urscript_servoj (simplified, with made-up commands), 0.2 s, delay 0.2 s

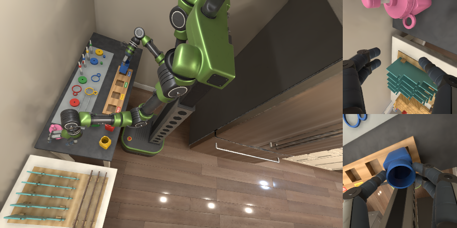R joints 27 -21 128 52 -105 93, 347 -230 993, 14 14 -98, -26 -95 -17, 43, tips 0 -30 145, 12 29 147, -12 30 147. L joints 24 7 103 -14 -109 -17, 532 455 999, 56 29 -77, -80 -2 -59, 70, tips 0 44 146, 12 -43 147, -12 -43 147. Torso joints 758. Base. Camera 213 655 2012, -24 -46 -85, -94 -13 33
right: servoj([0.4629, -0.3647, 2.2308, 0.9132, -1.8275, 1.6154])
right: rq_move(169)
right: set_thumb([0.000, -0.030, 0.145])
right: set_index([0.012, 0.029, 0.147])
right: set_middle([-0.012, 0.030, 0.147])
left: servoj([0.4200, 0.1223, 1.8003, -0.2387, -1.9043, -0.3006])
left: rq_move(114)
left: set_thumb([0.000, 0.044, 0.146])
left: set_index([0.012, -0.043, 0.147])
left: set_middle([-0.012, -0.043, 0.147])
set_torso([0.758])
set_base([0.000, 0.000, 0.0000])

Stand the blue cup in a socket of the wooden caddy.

right: servoj([0.4645, -0.3691, 2.1988, 0.9160, -1.8130, 1.5842])
right: rq_move(199)
right: set_thumb([0.000, -0.021, 0.144])
right: set_index([0.012, 0.022, 0.146])
right: set_middle([-0.012, 0.022, 0.145])
left: rq_move(113)
